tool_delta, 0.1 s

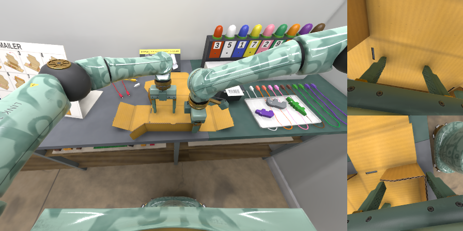R 84 428 280, 0 100 5, 3 5 -100, 88. L -44 452 355, 0 95 -30, 100 0 -2, 80. Base. Head 0 54. Camera 469, 0 81 58, 100 0 0

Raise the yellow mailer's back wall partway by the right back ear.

R500500467500500500500 L501500508499499500500 B500500500
